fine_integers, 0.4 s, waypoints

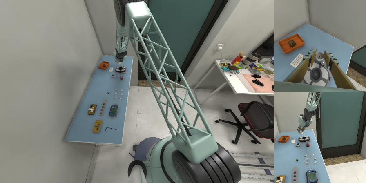R 1018 506 99, 59 30 -75, 46 -89 0, 37. Camera 51 214 845, 56 3 -83, 5 -100 0
101757,50587,9881,-27115,-6551,-10300,3724

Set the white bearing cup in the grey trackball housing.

95003,47725,8626,-27278,-6609,-9954,2862
